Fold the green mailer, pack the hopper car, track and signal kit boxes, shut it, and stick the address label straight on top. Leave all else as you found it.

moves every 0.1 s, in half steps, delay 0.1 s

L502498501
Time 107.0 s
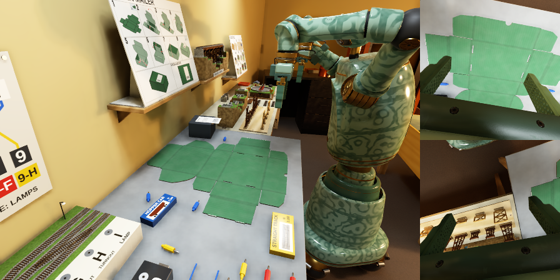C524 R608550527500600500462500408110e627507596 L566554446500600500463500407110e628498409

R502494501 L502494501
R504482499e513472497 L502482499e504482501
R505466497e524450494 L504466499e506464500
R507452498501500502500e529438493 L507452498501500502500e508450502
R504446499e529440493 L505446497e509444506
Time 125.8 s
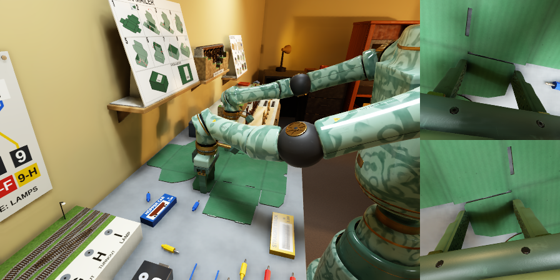C524 R528616484499600495469495405067e600549497 L504615413502600505468505405067e551551357

R497466487 L505464512
R495464482 L505462518
R495466480 L507466519
R499482496 L503482505
R505502514 L497504487
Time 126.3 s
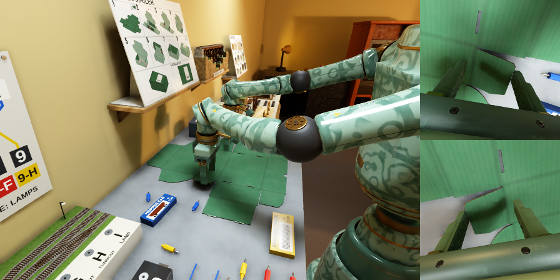C524 R527608482499600495469495405067e599546499 L504607415502600504468505405068e549547357

R507524521 L493524479
R506536516 L495534482
R504536507 L499536489
R500526500 L501528498
R498508491498500501500 L504508507502500501500
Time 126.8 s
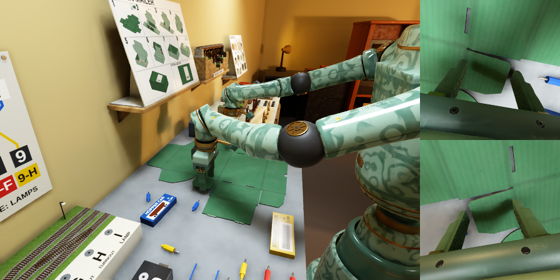C524 R528614486499600494469493405066e601549499 L503613412502600505468506405066e550550355

R497488487493500502500 L507486514506500500500
R495464480489500503500 L509464521511500497500
R493448473484500506497 L509452527516500494497
R488446459479500507500 L514448539521500493500
R485452448477500508492 L517452550525502492491
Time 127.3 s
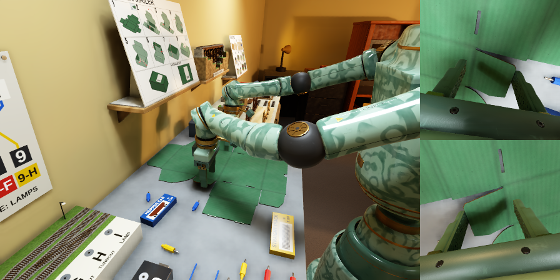C524 R527609483496599487469486406067e601548500 L504608415504599512469512406069e550549354

R483462448477500508500 L519464553525502490500
R485472450475500508496 L519474551523500490495
R485484450475500508500 L520486549523500492500
R486496453477500508494 L518498546523500492494
R486510459479500507500 L516510542521500493500
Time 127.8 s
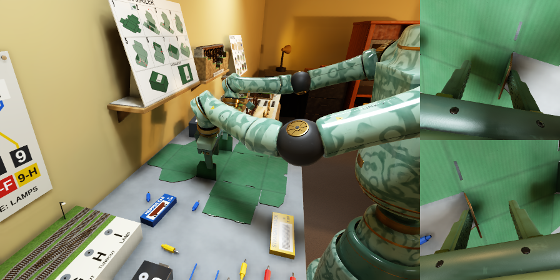C524 R523600469489594466470465411055e600548499 L509599428511594532470534411055e550549356

R487520463482500505496 L515520537520500495497
R490530468486500505500 L512532530516500496500
R493536473488500505500 L510538525511500497500
R495538482 L507540519
R499534489 L506532510
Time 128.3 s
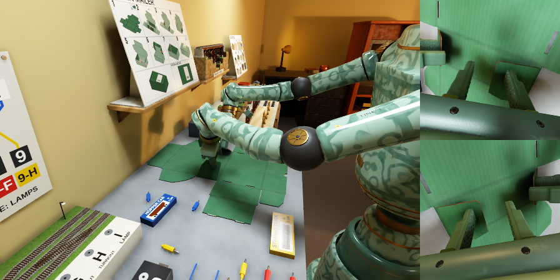C524 R520606460485587453473450418046e600553494 L512606437516587546472549418046e553554360

R503494503502500499500 L501496496498500499500
R508452517504500499504 L495454482496498501503
R509434527511500497500 L490434475491498504500
R515434529516500494516 L494432467486500507517
R542436530518500495500e518464555 L512432449482500505500
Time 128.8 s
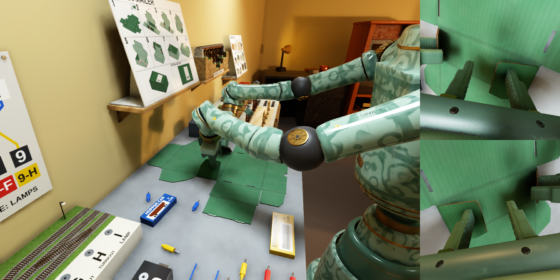C524 R521602462486588456472453416050e600552496 L512602436515589544472546416049e552553358

R573442530519500493500e540470573 L535440431480500505500
R603464526519500493500 L563462422479500507500e489482410
R614486514519498491500 L580486420479502507500
R619502512519498491500 L586500420480502505500
R622506510519498491500 L589504418480500505500
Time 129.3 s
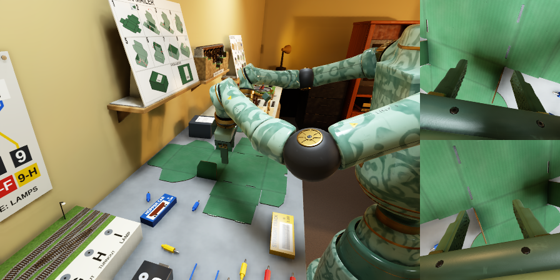C524 R540591469490595472470470410066e611546513 L523590419508596528469529409066e549548339

R622512508519500491500 L589510418480500505500
R618520509519500491500 L586520422480500505500
R599544508519500491500 L574542435481500503500
R577568506517498490500 L557566449481500503500
R545580502510498492500 L533580470487502501500e521542491
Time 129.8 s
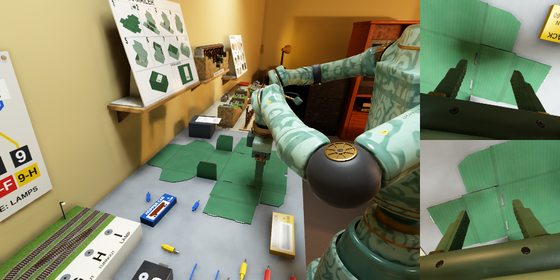C524 R570596471495599489468488406066e626544525 L545595399502599511469511406066e552546321

R518580501 L514580487e524548496
R504570499 L505570495498500499500e522542502
R502556501 L502556499
R502530501 L502530501
hold
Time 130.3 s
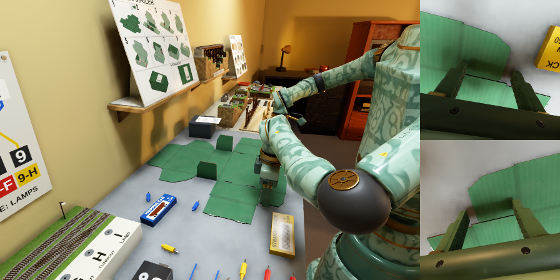C524 R575615472499600494469494405066e630553523 L549615395502600505468505405066e558557321

R500502500 L501502498
hold
R499502498 L502502501
R496502491499502502500 L504502507
R494500484 L509500513
R495500482 L510500515
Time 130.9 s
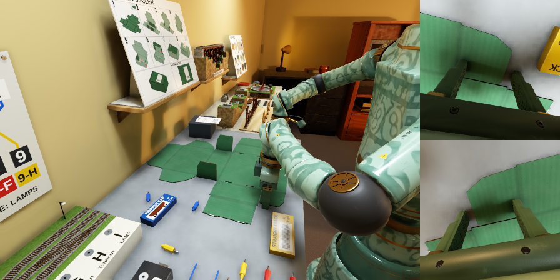C524 R575616471498600495468494405066e630553522 L550616395502600505468505405067e558557321

R495500486 L505500512
R498498491 L502498507
R499496496 L501496504
R499490496 L501488504
R499482496 L503480505
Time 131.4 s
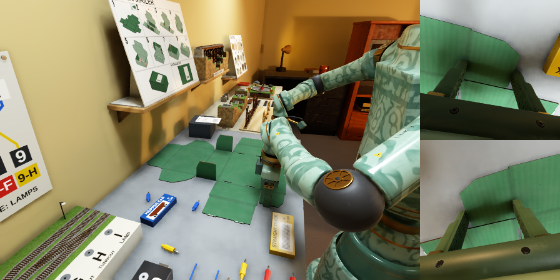C524 R574616469498600495468494405067e628554521 L551615397502600504468505405067e557557323

R498472491 L504472507
R497466489e490492499 L505468512
R496462482 L505464518
R495466480 L507466519
R499484496 L503482503
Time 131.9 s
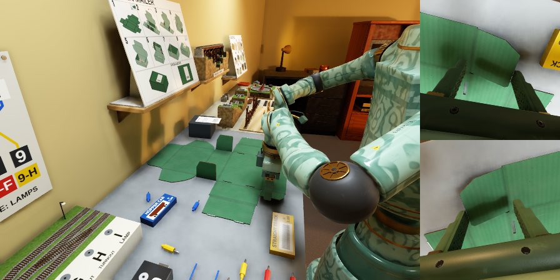C524 R574609467498600495468495405068e626551521 L551609398502600504468504405068e555554325

R505504514 L496504484
R507524521 L491524479
R506534516 L494534484
R504536507 L498534491
R502526501 L501526498
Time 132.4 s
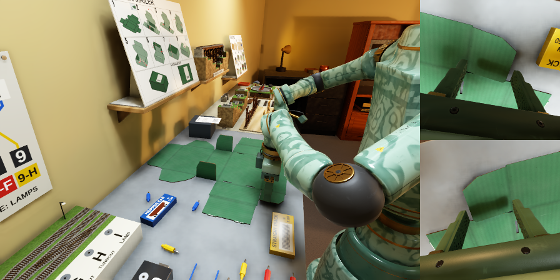C524 R575612469498600494468494405066e628552522 L550611396502600505468505405066e556555322

R498506493498500501500 L504508507504502499500
R495486486493500502500 L507488514507502498500
R493466479489500503500 L507466521511500497500
R493452473484500504497 L509450527516500496497
R490448460479500507500 L514448539521500493500
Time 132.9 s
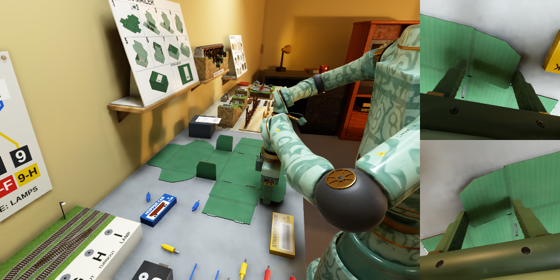C524 R574612468497599490468490406068e629553522 L551611398503600509468510406069e557556321

R485452448475498508492 L520454549525500490492
R483462448475498508500 L519462553525500490500
R483470450477500508496 L519472551523500492495
R486484451477500508500 L518486548523500492500e511526511
R485496455477500508494 L517498546523500492494
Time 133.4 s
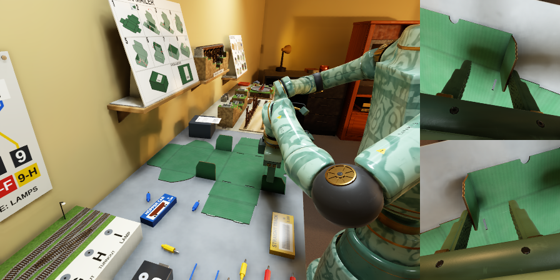C524 R570601456491595471470470410055e628552522 L555600410510595528469530410055e556555323

R486510459477500508500 L516510542522500494500
R488520461479500507496 L515520537520500495497
R490530468486502505500 L512532530516500496500
R492536475491502504500 L510538525511500497500
R495540482493500502500 L508540517505500497500
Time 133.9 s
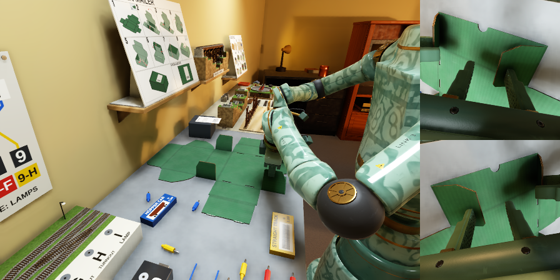C524 R566604445485588455472452417046e629559518 L559604420515588545471547417046e561564325

R497534489498500501500 L506532510
R503494505502500501500 L501494496
R508452517504500499504e498478516 L495454482495500503503
R510434525511500497500 L490434475490500506500
R510434534516500494519 L486432469486500505519
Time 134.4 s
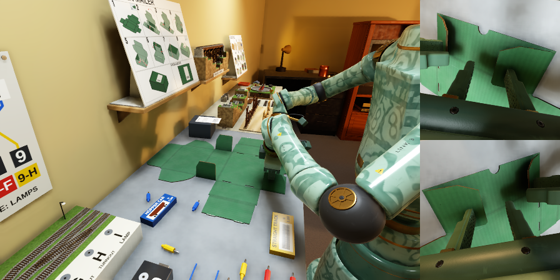C524 R566606445485587454472451417047e630561517 L559605421516588546471548417048e561565325

R502438554519500493500 L466438456482500505500
R493446579519500493500 L445442442479500507500
R485464600521498493500 L428462429479500507500
R482486611521498493500 L420486422480500505500
R484500614519500493500 L416500419478500504500e499474473
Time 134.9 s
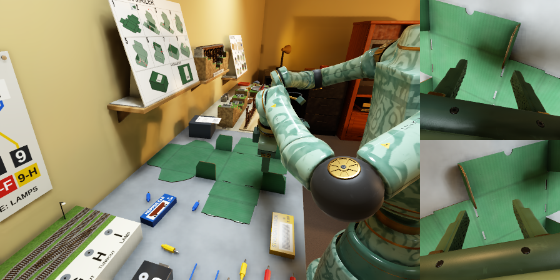C524 R566591462489594468470467411066e628547524 L548590408510594532469533411067e554550320

R484506614521500493500 L416504419478500506500
R484512614521500493500 L418510420479500509500
R483520609521500493500 L422520423479500507500
R485544593520500495500 L433544434479500507500
R489566572520500495500 L450566449481500507500
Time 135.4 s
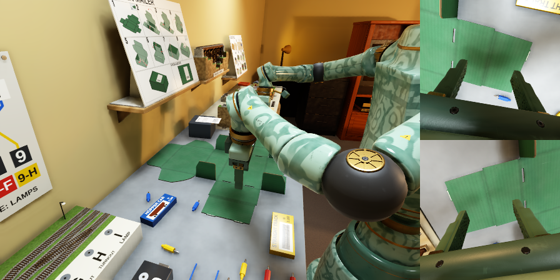C524 R561594492496599485469484406066e630541528 L526593387505599514468515406067e554544315

R495578540 L472578472
R498578514 L491578489
R499570502 L501570498
R501556498 L502556501499500502500
R501532498 L502532501
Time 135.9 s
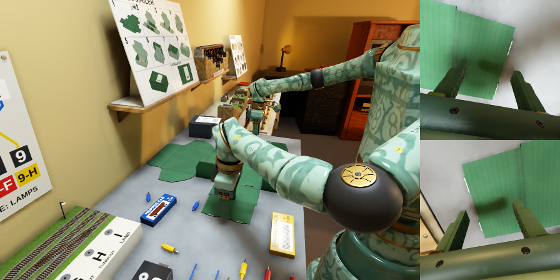C524 R560613502499600493469493405066e630549525 L519612380503600506468506406067e556551316

R501510498
hold
hold
R496504491500502500500 L502502509
R492502483 L501500519
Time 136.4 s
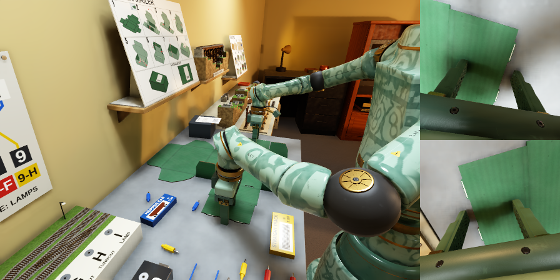C524 R560616502499600494469494405066e630550524 L519615380502600505467505406066e557553317

R491502479 L501500521
R492500483 L500498515
L502498509
R498496493 L501494502
R498490493 L503488503
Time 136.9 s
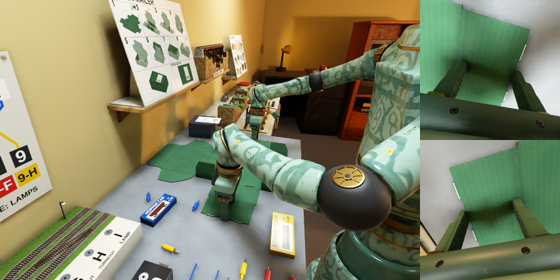C524 R558616499499600495468495406067e628551522 L519615383502600505468505405067e556554320

R498482493 L503482505
R498474491 L504474507
R497468487 L505468512
R496464482 L508464517
R494462476 L508462523
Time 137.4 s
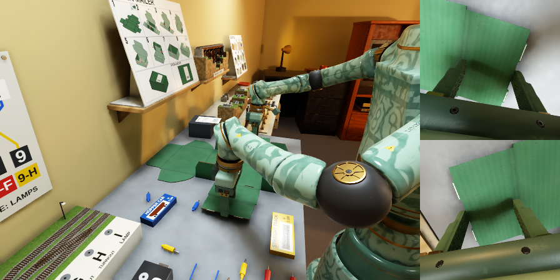C524 R558612498499600495468495405068e627549523 L519610383501600504468505405069e555551319

R491462471 L511462530
R490464466 L513464535
R488470459 L514470539
R489480464496498501500 L513480535
R500500494 L503500505
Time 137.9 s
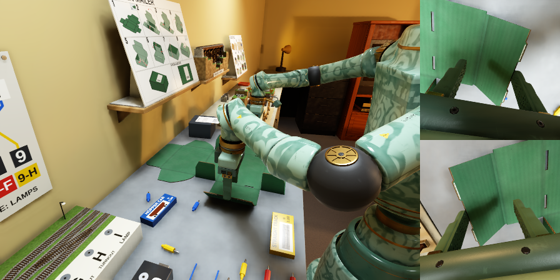C524 R556602493499600496467496406068e623544523 L521601389501600504468504405069e552547323

R510522525493500502507 L493522473507502498507
R514538539493500502500e537526510 L488538459
R512544539493500502504 L488544461507500498504
R510548525 L493548473
R504546509 L497548489
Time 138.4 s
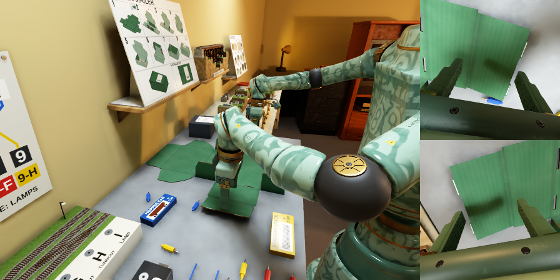C524 R558608498498600492468492406079e628548524 L519606384503600507467508406079e554549318

R499534496 L501534502e511524507
R499518489 L504518509
R498496485 L507496514
R495478480499500502496 L507478519500500500495
R494456478495500503500 L509456521504500499500
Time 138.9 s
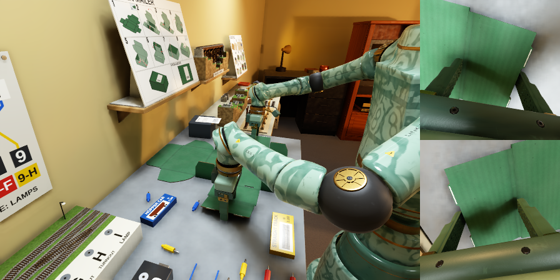C524 R558614497498600491468491406079e628551522 L519613385503600508468509406079e556554320

R493440473489500503490 L511440528513500497488
R489430466482498505500 L513432535519500493500
R488428461478498506490 L515430537521500491490
R486428459475500508500 L516428542523500492500
R487432455477500508493 L517432546523500492493
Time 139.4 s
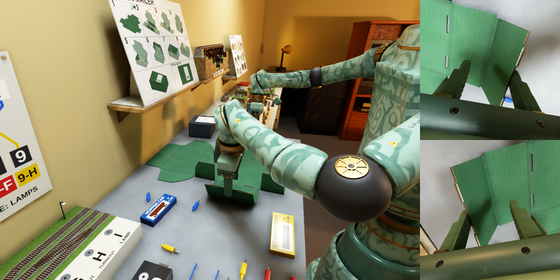C524 R555599490494598481469480407057e627546525 L522598391506598518468520407058e554548319

R486440453479500507500 L518440548523502492500
R484448452482500505494 L518448548521500493494
R482456443482500505500 L520458555516500494500
R480464435484500506495 L523466566514500495496
R476476429486500505500 L526476573514500495500
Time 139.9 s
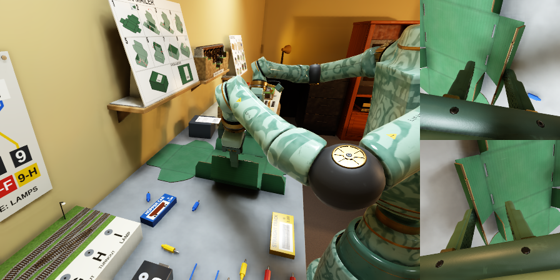C524 R551584477488592463470461413045e624543524 L526583404513592536470538413045e552545322

R475486425486500505500 L527486576514500495497
R477498425488500505500 L526500571514500495500
R478508430489500503497 L525508569511500497500e502528546
R479516438489500503500 L523516562509500496500
R483518448491500504500 L519518553509500498500
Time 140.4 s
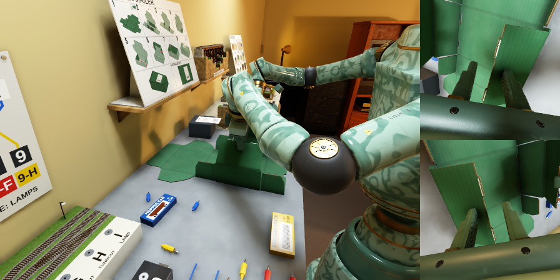C524 R544581458485587453472451418037e616546517 L533581424516587546472549417039e550549333

R492512469 L512512530506500500500
R501500496 L503500503502500501500
R514482539507500498500 L486482459493500502500
R528468580514500495509 L472468420486500505508
R535468601521500493500e532460542 L466466397479500507500
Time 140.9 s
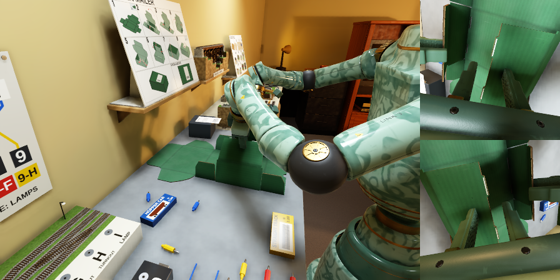C524 R543583455484586452472449419037e615547516 L534582428517586548472550418038e550550336

R538476606525500490508 L465474393475500510515
R533480598530498489500 L465478401470500511500
R527480576529494491524 L477478423470504511511
R509484521523474498500 L518484474478526511500
R490492468515452504500 L557492526486548513500
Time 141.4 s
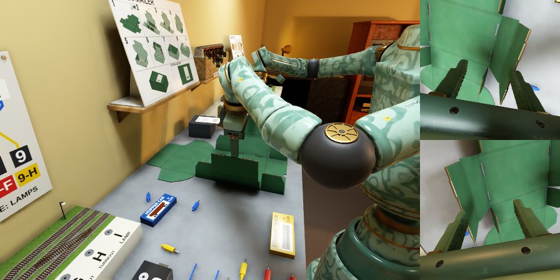C524 R551576479490595472471470409079e621536525 L526575403509596527468529410066e549538323

R475502446510440509500 L577500554492560514500e489506557
R469510448509440511500 L579506559492562512500e491512564
R462522457509438511500 L581512559492564512500e493514571
R457532468509438511500 L579518559492562512500e497516574
R458544480508440510500 L575526558494560513500
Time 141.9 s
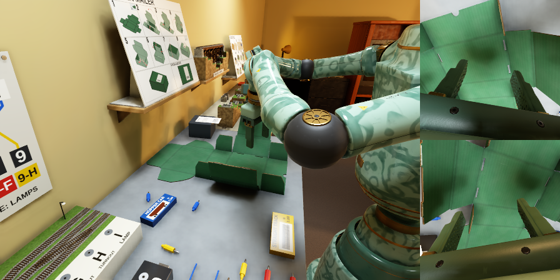C524 R545577469496598479522480404079e609538515 L544576414507599514424515437066e546538337

R462552488508440510500 L574530557494562513500
R472558490509440513500 L572536557492562512500
R479560492509440513500 L568544554492562512500e523538577
R487564494509438513500 L560558545494562513500
R493564496509440513500 L546568535495560511500
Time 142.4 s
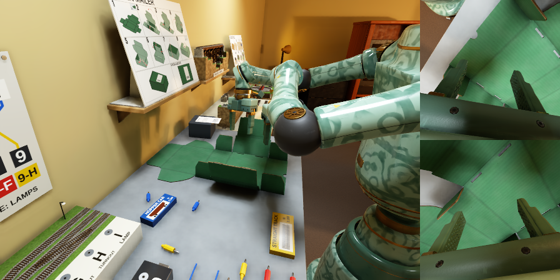C524 R536591465499599484571490431079e602547502 L563585430501600505401501489066e549545358

R497560495509446511500 L529574522495554511500
R499556496508454508500 L515576512495546509500e542568513
R499548496505474505500 L505570505498526506500
R499542498 L501564502
R501536498 L500554500501500502500
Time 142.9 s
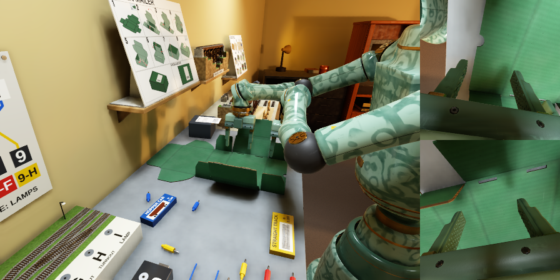C524 R535607464498599490595499468079e603555497 L570604436494600501406494532066e559561366

R501528498 L500544500
R501516498 L500524500
L502508501500500500500
hold
hold
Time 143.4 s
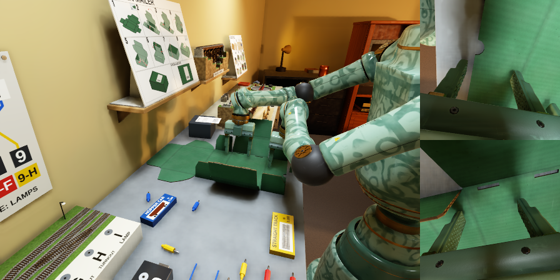C524 R534613463497599490595499468079e604558495 L570614436493600502406493533066e563567365

L501498498
hold
hold
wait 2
R503510497 L494506498
R504522495 L490512499
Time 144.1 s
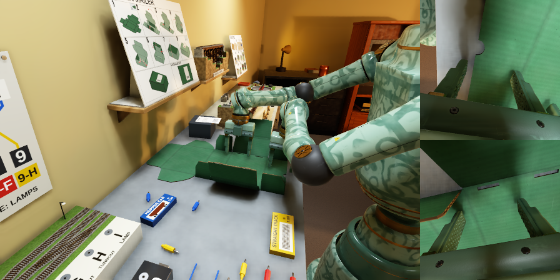C524 R534613463497599490595499468079e604558495 L570614436493600502406493533066e563567364

R502524494 L489508501
R501520498 L489502503
R505516497 L488500505
R507516496 L486500505
L487498503502500501500
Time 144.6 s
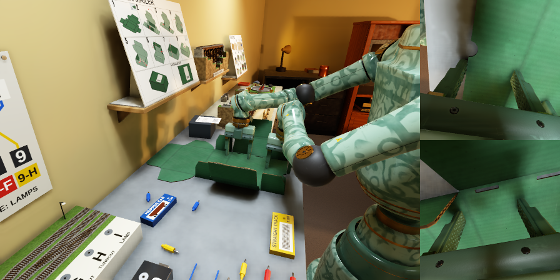C524 R535616463497599490595500468078e604559494 L568615436494600502406493533067e563567364

R507516496 L487494503
L487486503
L486476505
L481464507501498502507e490484506
L475456508
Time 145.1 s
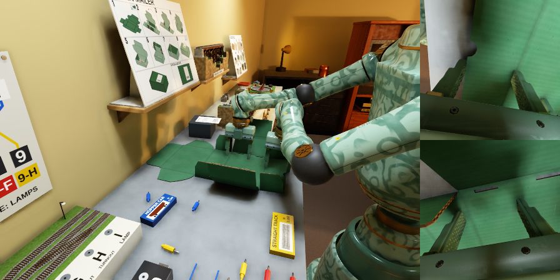C524 R535616462497599490595500468077e604560494 L567613436495600502406495533069e562566365

L468452512
L477458508
L502480499501500504500
L530508489502500507500
L536532489502502507500
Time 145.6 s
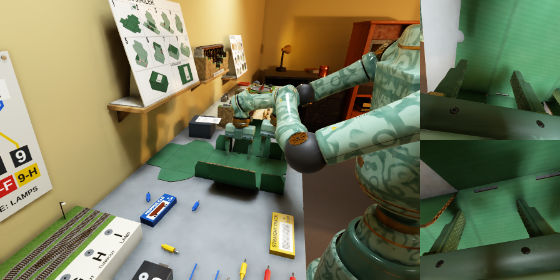C524 R535616462497599490595500468077e604559494 L563603438493600503406492532066e558560366

L525546492
L512546495500500500500
L501536498e518526495
L493518502501500504500
L488498505505500512500
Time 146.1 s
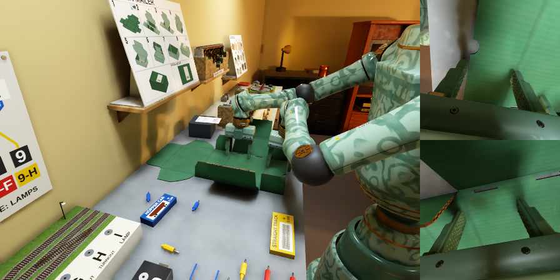C524 R535616462497599490595500468077e604560494 L568613436490599504406489533066e563567363

L486474505509500521500
L485456500509500527496
L482448504509500529500
L479450507510500525491
L477460510505500512500
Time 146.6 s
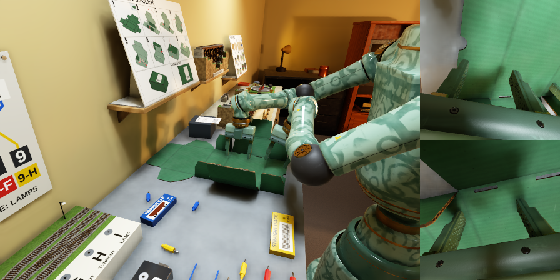C524 R535616462497599490595500468077e604560494 L565606437471595510410470532062e561565363

L473472509499500498487
L473484509492500483500
L473494509489500472484
L478502506490500468500
L484506504490500468487
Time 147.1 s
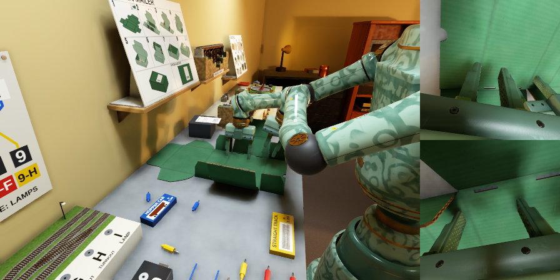C524 R535616462497599490595500468077e604560494 L558600439476597508409475532024e558560365

L500508500489500472500
L511506497490500475489
L507502498496500484500
R505510497498502499513 L498502499
R500478500500502500500 L498508501e508510502
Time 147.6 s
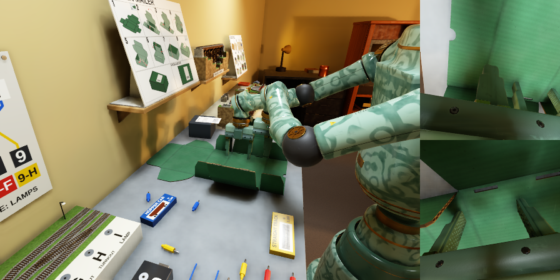C524 R535616462497599490595500468077e604560494 L557601439500600500406500533000e557557368

R492440506502500499500 L500512500e510514501
R473416515504500499500
R459420522504500499500
R444430530505500497500 L500500500
R440444538505500497500
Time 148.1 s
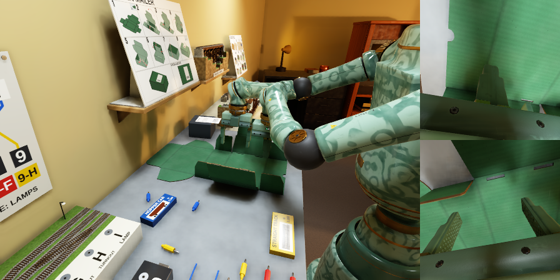C524 R530602465497600493594500467090e599551494 L557603439500600500406500533000e559559368

R458470549504500499500
R478496556504500499500
R493532542506500500500
R499558518
R503566503506500500500
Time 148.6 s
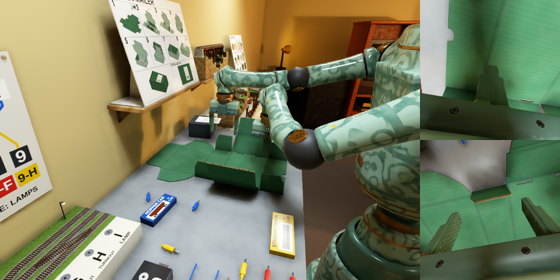C524 R521597477500600497594499467090e592542488 L557603440500600500406500533000e559559368

R502554501
R500532500
R500510500502500501500
hold
hold
